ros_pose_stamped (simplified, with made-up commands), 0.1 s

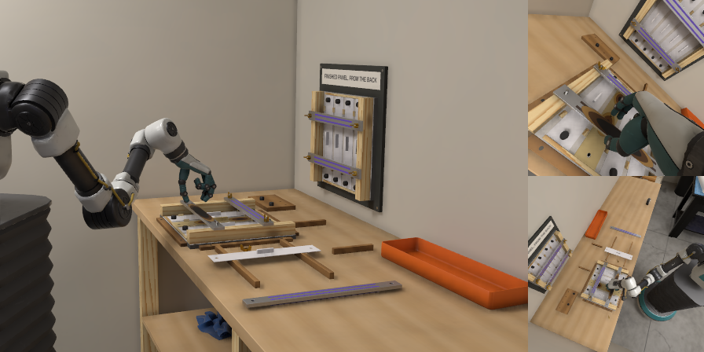R 549 -381 88, 0 1 -100, 62 -79 0, 39, tips 15 20 124, 24 74 125, 6 75 125, -10 40 66, -21 39 59. Base. Camera -1344 -899 509, 97 16 -18, 17 -99 1
pose: {position: {x: 0.5494, y: -0.3810, z: 0.0877}, orientation: {x: -0.945, y: -0.327, z: -0.003, w: 0.002}}
gripper: {position: 0.0395}
thumb: {thumb_x: 0.0153, thumb_y: 0.0197, thumb_z: 0.1240}
index: {index_x: 0.0236, index_y: 0.0737, index_z: 0.1249}
middle: {middle_x: 0.0061, middle_y: 0.0746, middle_z: 0.1248}
ring: {ring_x: -0.0099, ring_y: 0.0401, ring_z: 0.0658}
little: {little_x: -0.0211, little_y: 0.0389, little_z: 0.0594}
base: {forward: 0.0000, left: 0.0000, turn_left: 0.000}

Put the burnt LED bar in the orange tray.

pose: {position: {x: 0.5210, y: -0.4001, z: 0.0828}, orientation: {x: -0.961, y: -0.277, z: 0.003, w: 0.001}}
gripper: {position: 0.0420}
thumb: {thumb_x: 0.0144, thumb_y: 0.0185, thumb_z: 0.1242}
index: {index_x: 0.0236, index_y: 0.0758, index_z: 0.1252}
middle: {middle_x: 0.0069, middle_y: 0.0757, middle_z: 0.1251}
ring: {ring_x: -0.0099, ring_y: 0.0401, ring_z: 0.0667}
little: {little_x: -0.0207, little_y: 0.0389, little_z: 0.0592}
base: {forward: -0.0001, left: 0.0000, turn_left: 0.000}
